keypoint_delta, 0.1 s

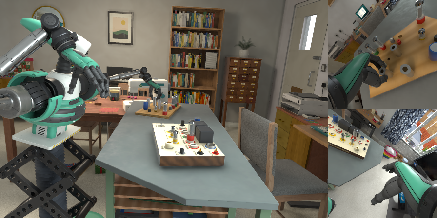R -232 144 753, 1 100 0, 99 -1 -15, 96, tips 15 -12 123, 21 106 124, 4 106 125, -13 107 122, -28 104 102. L -51 365 1788, 0 100 -1, -97 0 24, 19, tips 15 -31 124, 24 -65 125, 6 -64 125, -10 -40 62, -21 -40 56. Base. Camera 433, 1 24 97, 100 -5 0

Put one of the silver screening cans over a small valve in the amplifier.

R500500500 L501483498513501497485501504t503475491i498512496m500512495r500500497l501500499 B500500500
